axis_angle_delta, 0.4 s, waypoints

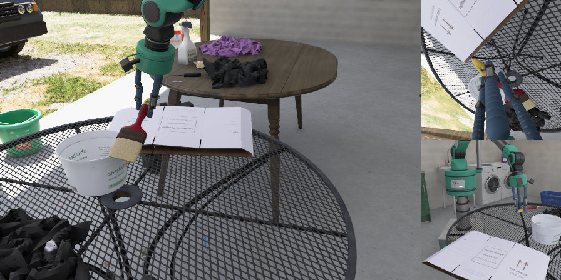R 937 545 202, 30 12 -95, -46 -85 -25, 37. Camera -1 800 577, 80 -39 -45, -44 -90 0

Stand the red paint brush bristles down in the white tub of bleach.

position: 12.8 6.3 5.3; rotation: 0.37 -0.92 0.14 17.8; gripper: 2.7
